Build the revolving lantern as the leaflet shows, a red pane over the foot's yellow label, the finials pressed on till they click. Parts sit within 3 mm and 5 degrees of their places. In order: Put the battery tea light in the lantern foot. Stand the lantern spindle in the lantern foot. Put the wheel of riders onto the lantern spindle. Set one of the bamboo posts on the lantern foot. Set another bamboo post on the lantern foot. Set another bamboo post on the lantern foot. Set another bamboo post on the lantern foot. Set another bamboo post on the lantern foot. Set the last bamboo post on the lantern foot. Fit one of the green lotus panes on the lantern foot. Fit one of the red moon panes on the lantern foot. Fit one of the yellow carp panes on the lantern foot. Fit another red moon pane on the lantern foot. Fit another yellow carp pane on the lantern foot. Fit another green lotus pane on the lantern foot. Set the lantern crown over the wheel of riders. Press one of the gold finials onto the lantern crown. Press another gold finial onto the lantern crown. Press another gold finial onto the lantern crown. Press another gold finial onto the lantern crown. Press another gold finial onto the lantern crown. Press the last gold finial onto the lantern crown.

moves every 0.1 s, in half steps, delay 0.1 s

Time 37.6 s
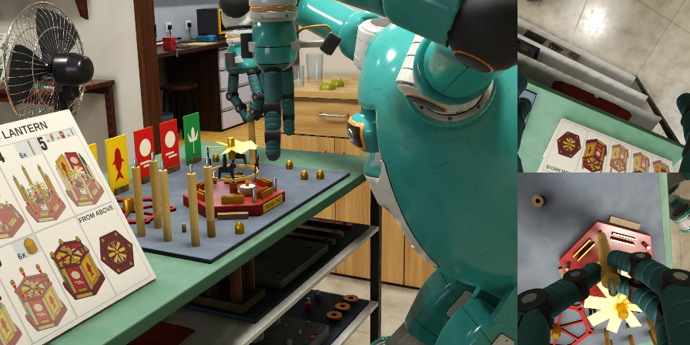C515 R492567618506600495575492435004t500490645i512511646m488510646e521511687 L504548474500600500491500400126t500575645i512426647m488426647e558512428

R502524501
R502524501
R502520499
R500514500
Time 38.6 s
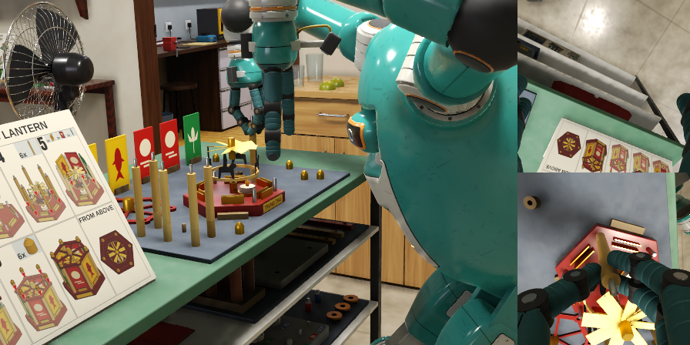C515 R493574618506600495575492435004t500490645i512511646m488511646e521514688 L504548474500600500491500400126t500575645i512426647m488426647e558512428

Rt500499500i500501500m500501500
R500496500t500498500i500502500m500502500
R500494500t500497500i500503500m500503500
R500492500t500496500i500504500m500504500
R500486500t500486500i500513500m500514500
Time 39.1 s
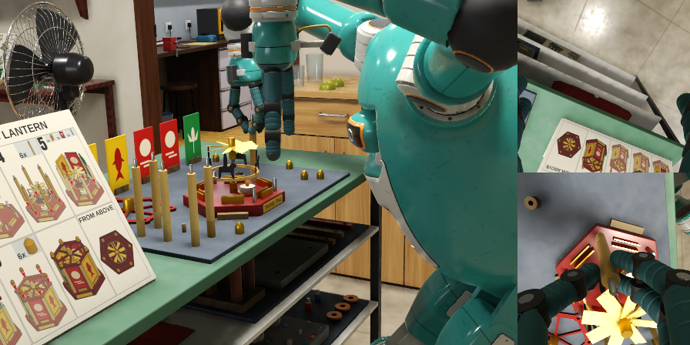C515 R493573618506600495575492435009t500488645i512514646m488513646e521514688 L504548474500600500491500400126t500575645i512426647m488426647e558512428

R500476500t500484500i500514500m500515500e506486500
R500462500i500511500m500512500
R499452498
R493454488500502500500
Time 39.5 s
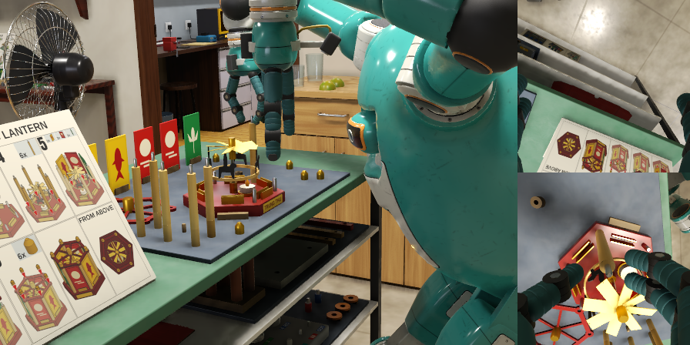C515 R493566618506600495575492435038t500472645i512527646m488527646e522511688 L504548474500600500491500400126t500575645i512426647m488426647e558513428

R484464475500506500500
R468470453500508500500
R452474434502510501500
R443486423501510502500e429486428
